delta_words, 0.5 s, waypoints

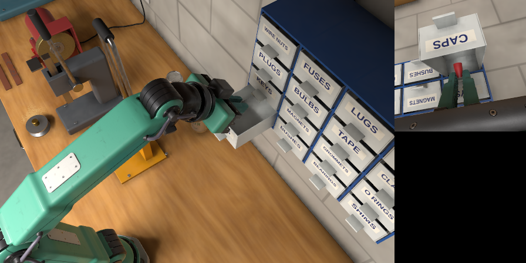R 79 595 414, 63 66 42, -56 0 83, 10. Camera 1146, -1 86 51, 100 1 0

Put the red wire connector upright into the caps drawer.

R right 22 down 48 away 15 tipaway 0 close 3
